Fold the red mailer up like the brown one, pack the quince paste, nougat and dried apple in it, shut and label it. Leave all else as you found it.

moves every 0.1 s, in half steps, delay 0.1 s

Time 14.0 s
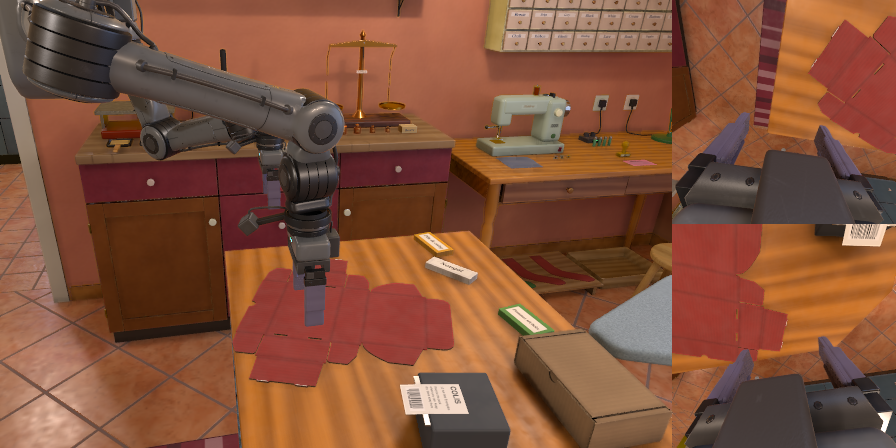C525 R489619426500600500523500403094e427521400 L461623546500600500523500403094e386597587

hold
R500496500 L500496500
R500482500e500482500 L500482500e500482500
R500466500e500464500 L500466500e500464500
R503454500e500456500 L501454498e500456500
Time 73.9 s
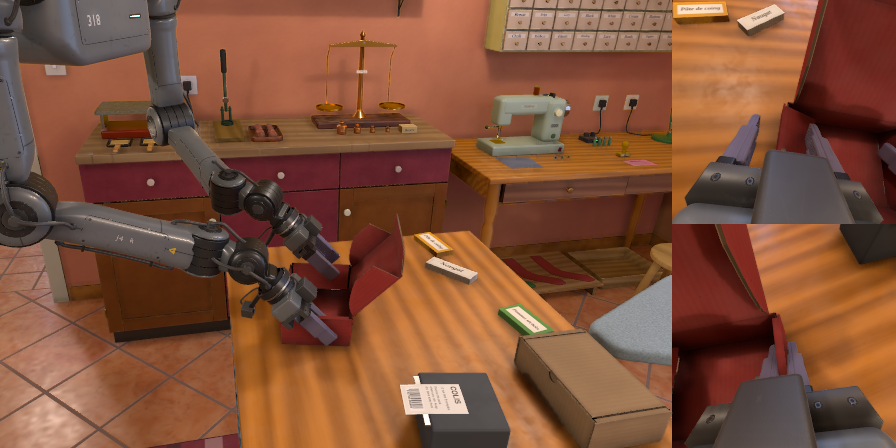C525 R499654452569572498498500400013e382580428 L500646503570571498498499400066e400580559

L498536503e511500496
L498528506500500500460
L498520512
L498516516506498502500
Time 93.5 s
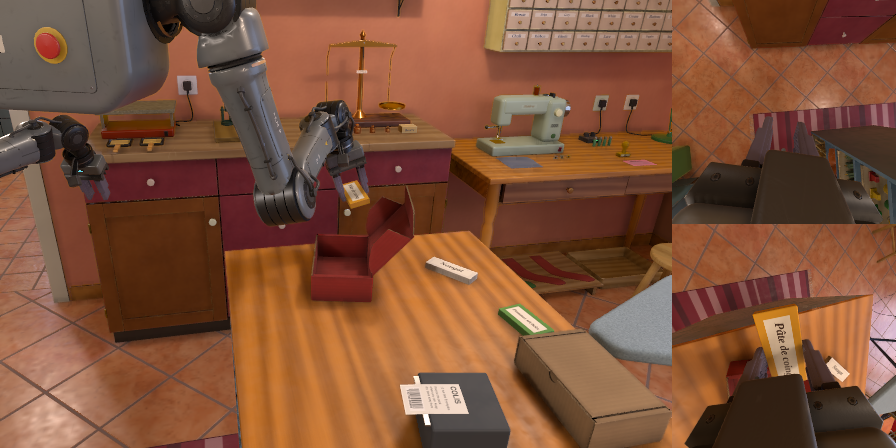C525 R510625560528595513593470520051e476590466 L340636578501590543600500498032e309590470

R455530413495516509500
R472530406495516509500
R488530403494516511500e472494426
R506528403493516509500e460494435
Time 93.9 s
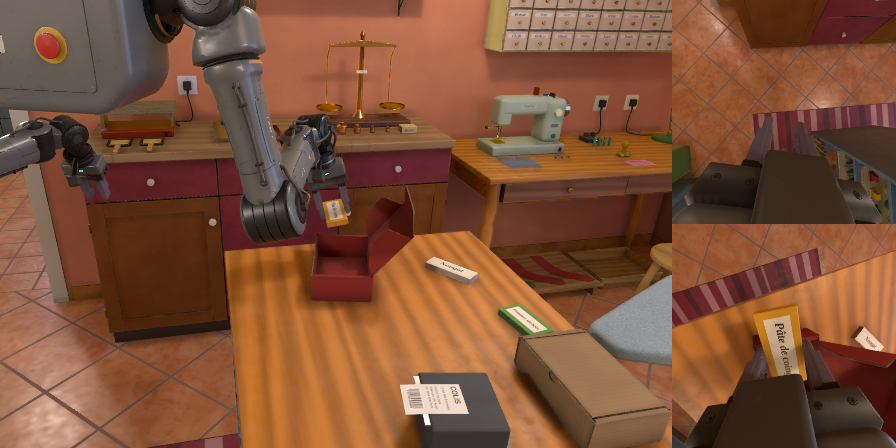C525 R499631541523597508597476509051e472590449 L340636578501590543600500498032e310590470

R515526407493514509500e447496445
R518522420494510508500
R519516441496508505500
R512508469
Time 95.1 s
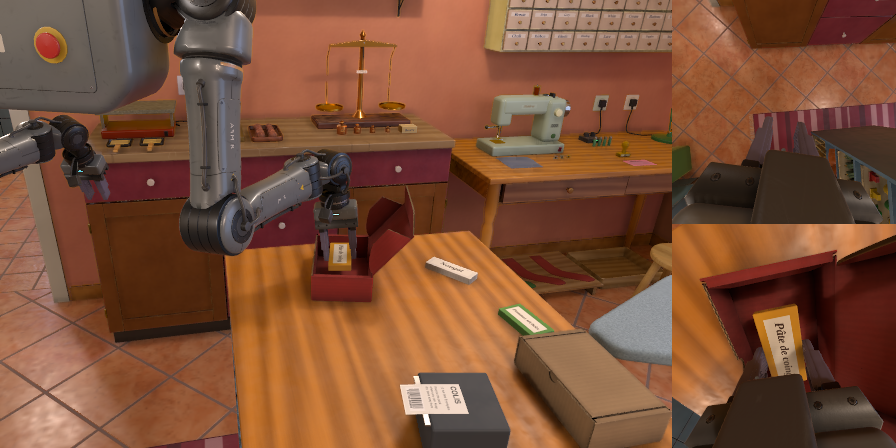C525 R503648516510599499599490497051e450590440 L340636578501590543600500498032e309590470

R501534498500500503500
R501520498
R500508500500500500514
hold
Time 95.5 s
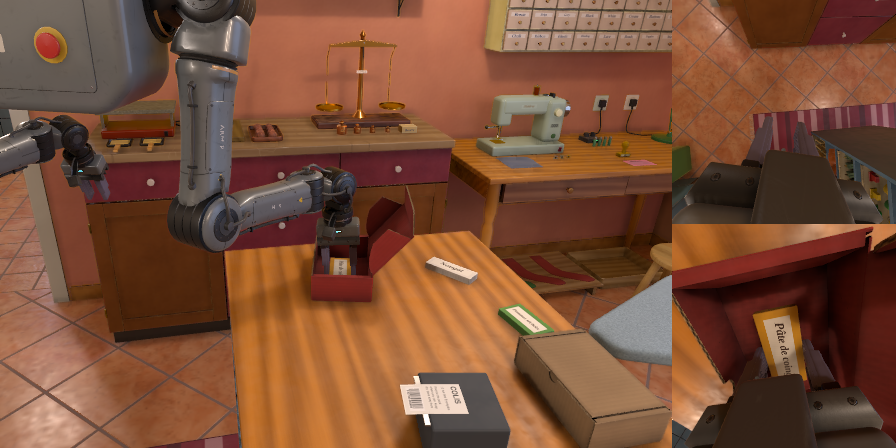C525 R503656516507600499600493497051e445591446 L340636578501590543600500498032e309590470

hold
hold
hold
hold
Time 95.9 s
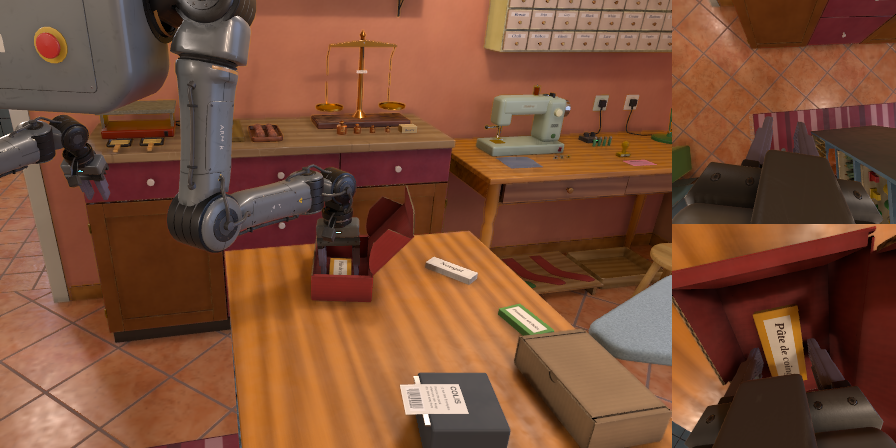C525 R503656516507600499600493497065e445591446 L340636578501590543600500498032e309590470

R503466500501498498500
R509428502502496497500
R519408502506490492500
R526400503509484489500
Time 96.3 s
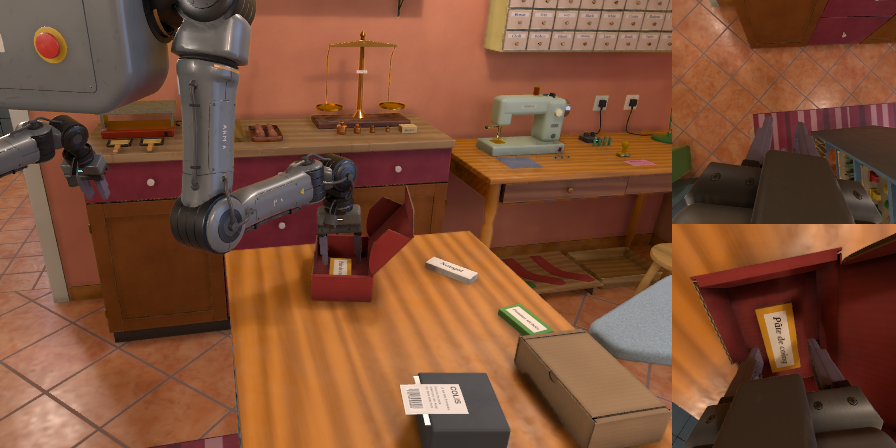C525 R504649516508600500600492498065e447591443 L340636578501590543600500498032e309590470

R533400503508482486500
R539402506508482483500
R546404506508480483500
R552406508508480483490e520504516
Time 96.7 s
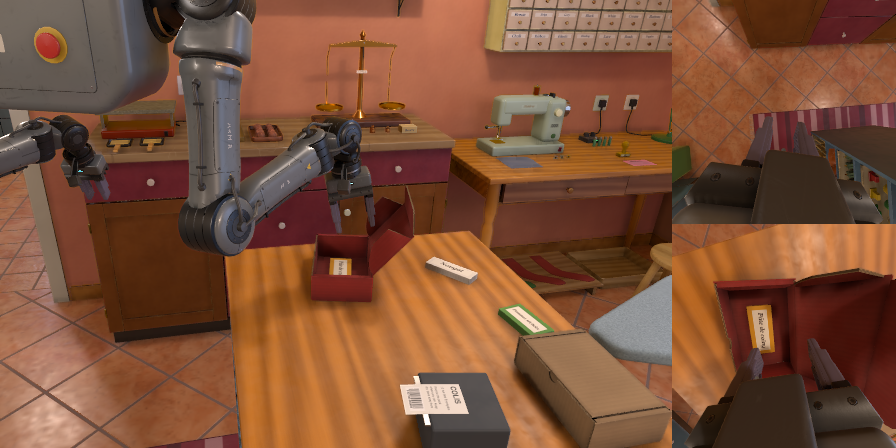C525 R512624517520598510597479512065e452590439 L341636578501590543600500498032e309590470

R558410511508478483500e522506530
R567416510505478484500e524510547
R575426511502476484500e528510561
R584436513500476487500
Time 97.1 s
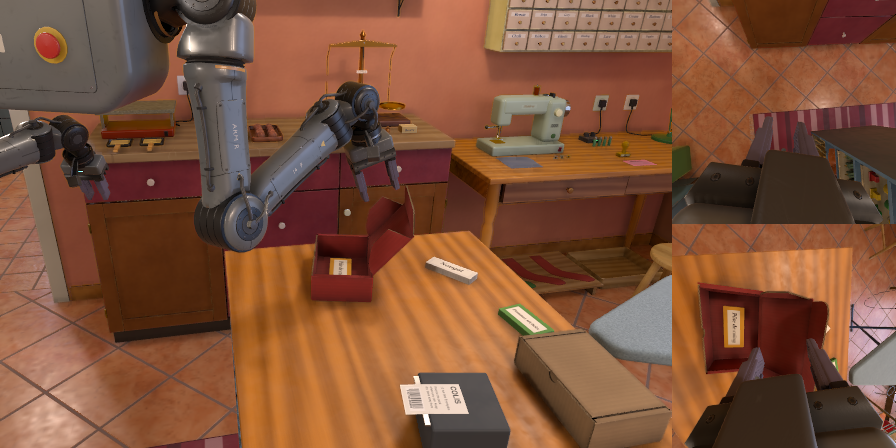C525 R526604519529594519590467527056e456592446 L340636578501590543600500498032e309590470

R591454514496474489500
R596474515492474494500
R597502513487474500500
R594526511483474505500
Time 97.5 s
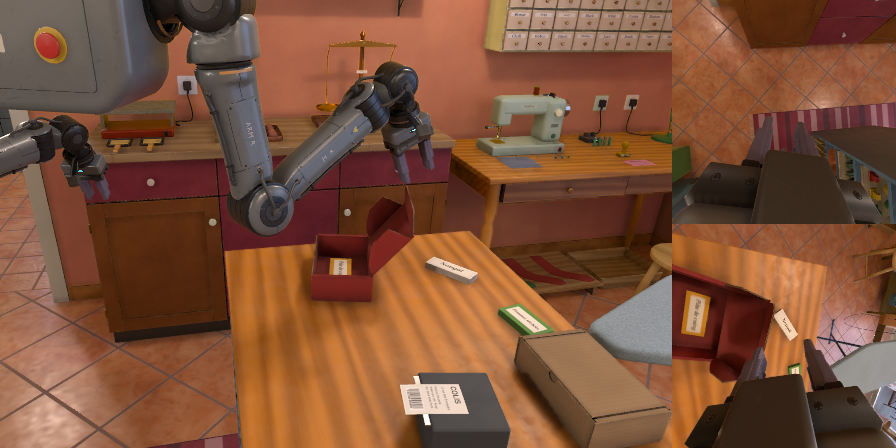C525 R544596522531593521582463544055e466592464 L340636578501590543600500498032e309590470

R581552508481478511500
R567572505480480515500
R553588504481482518500
R542596502479484519500
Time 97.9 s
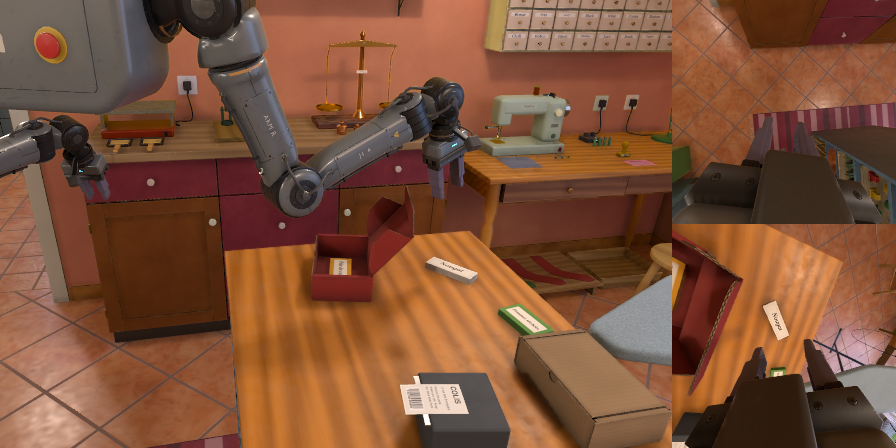C525 R562606524519597513575477562055e479588476 L341636578501590543600500498032e309590470

R528602500481486521500
R520604498483486518500
R510606497486488517500
R504604495488492516500
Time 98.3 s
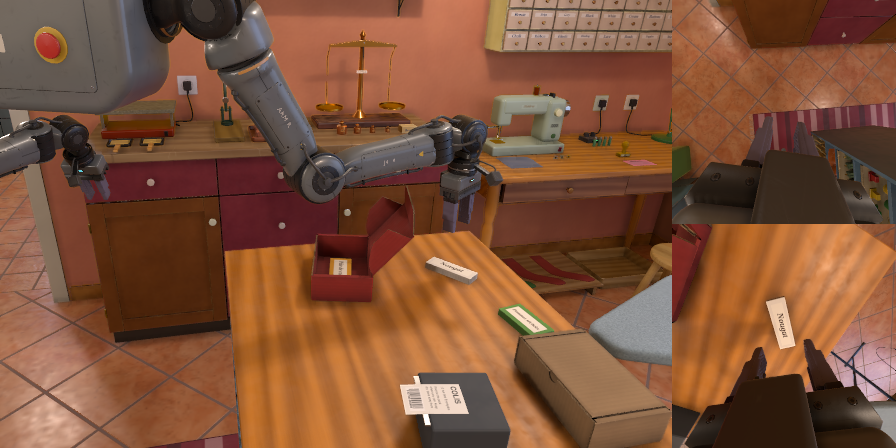C525 R570631524501600500568500574055e489583481 L341636578501590543600500498032e309590470

R501590496491496508500
R501568498
R498538499
hold
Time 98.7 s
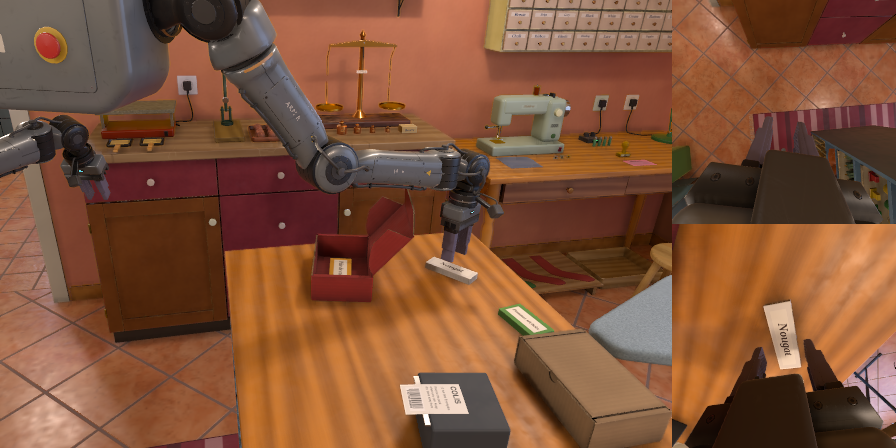C525 R570648523495600494565508575055e495579484 L340636578501590543600500498032e309590470

hold
R500500500
R500504500
R501516496502498501500
R503528492502496501497
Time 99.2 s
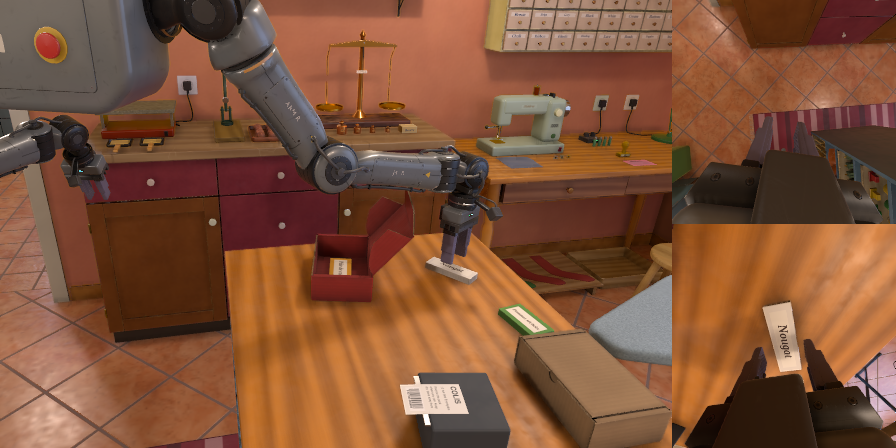C525 R570649523495600495566507575055e494579484 L340636578501590543600500498032e309590470

R502532494500498500500
R501528498
R502522501
R502514501500500500497
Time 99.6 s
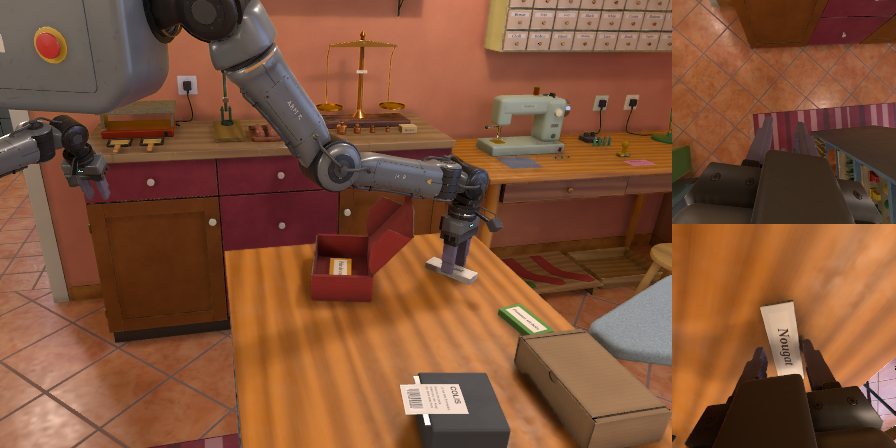C525 R571656522495600495564507576052e496578484 L340636578501590543600500498032e309590470

R500508500
R498502499500500500497
hold
R500500500500500500497
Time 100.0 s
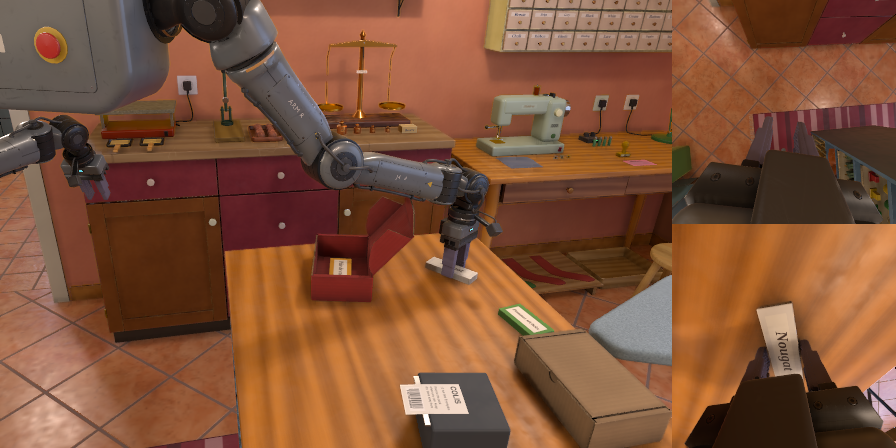C525 R571657522495600495564507576046e497577484 L340636578501590543600500498032e309590470

hold
R500500500500500500497
hold
R500500500500500500497
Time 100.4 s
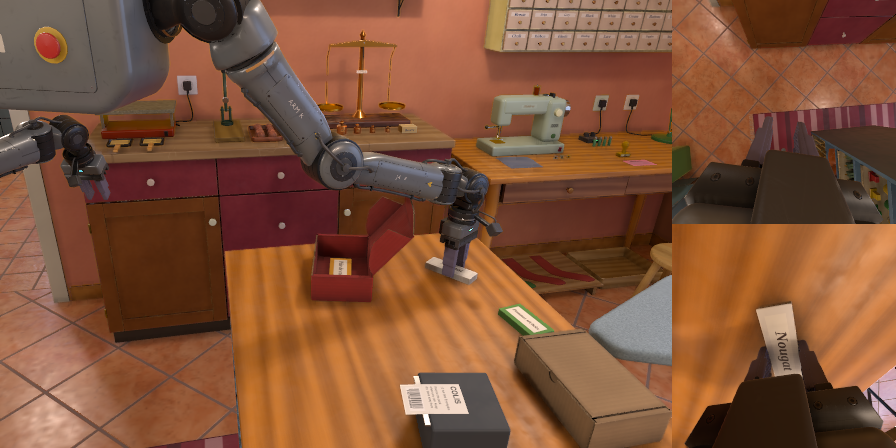C525 R571657522495600495564507576040e497577484 L340636578501590543600500498032e309590470

hold
hold
R500466500
R498428499501500498500
R500406497503506492500
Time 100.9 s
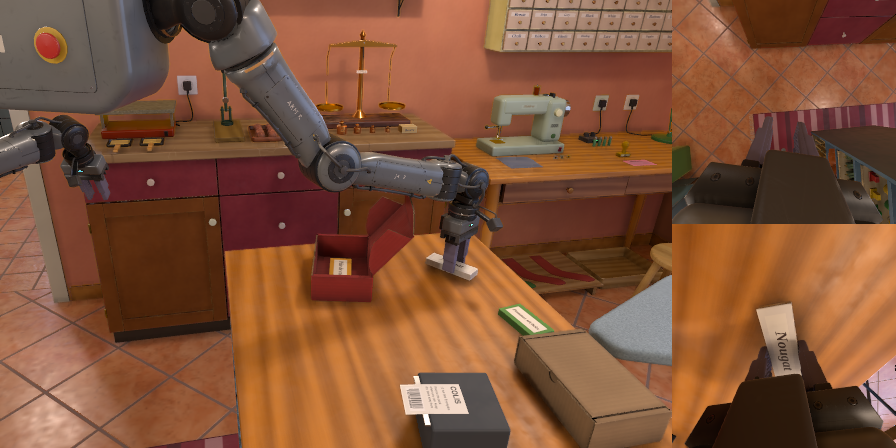C525 R571652522495600495564507576039e496578484 L340636578501590543600500498032e309590470

R498400493506512487500
R493396489509516482500
R490398487512518479500
R486400486513520477500
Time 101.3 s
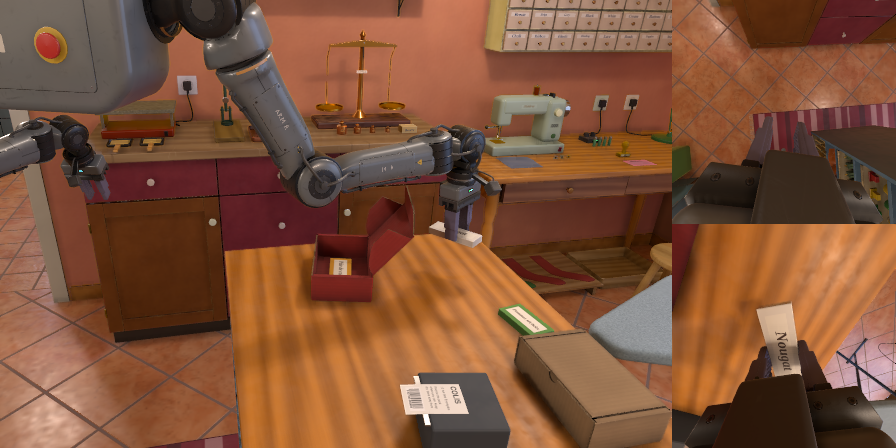C525 R570630520507600501571494570039e487584479 L340636578501590543600500498032e309590470

R480402487513522477500e466520460
R471408485516522477500e468518454
R463416486516522477500
R453428485517524478500
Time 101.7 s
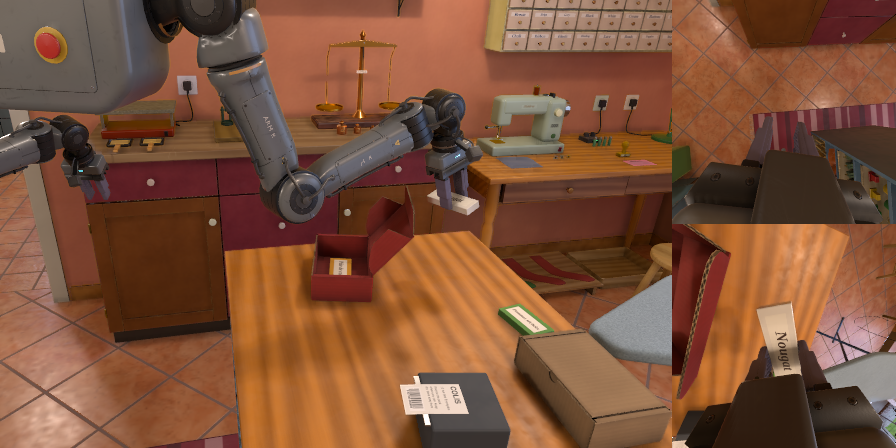C525 R564609517526596509579473556039e479588470 L341636578501590543600500498032e309590470

R446436485518524481500
R433450485518524484500
R420464485518526487500
R407488485516526492500
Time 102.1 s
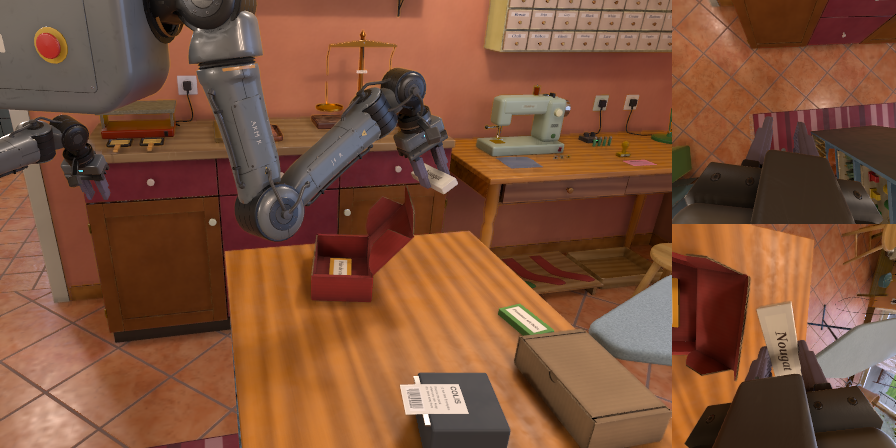C525 R550596514542589516582455535039e471591456 L341636578501590543600500498032e309590470

R402510488514524498500
R404534492509522507500
R408552496506518515500
R415566501502516520500
